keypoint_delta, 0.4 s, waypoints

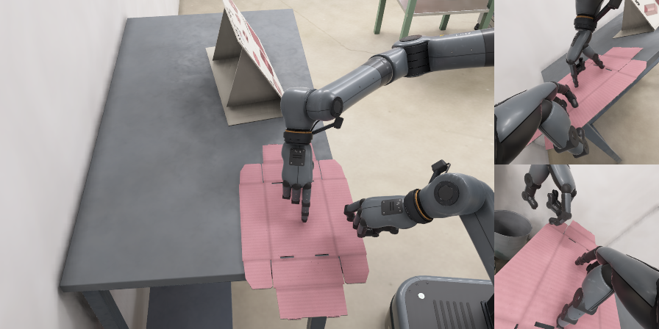R 101 821 673, 0 100 -1, -14 -1 -99, 68, tips 17 -11 123, 29 103 124, 6 44 75, -13 40 67. L 238 799 568, -5 99 15, 99 7 -15, 25, tips 18 -18 109, 27 -76 111, 6 -44 74, -13 -40 65. Base. Camera 845, -2 72 69, 100 3 0

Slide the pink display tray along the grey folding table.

R501525500500499504499499495t500500500i500500500m500500500r500500500 L500500500505500499496499501t499503499i500498497m500500501r500500502 B500500500
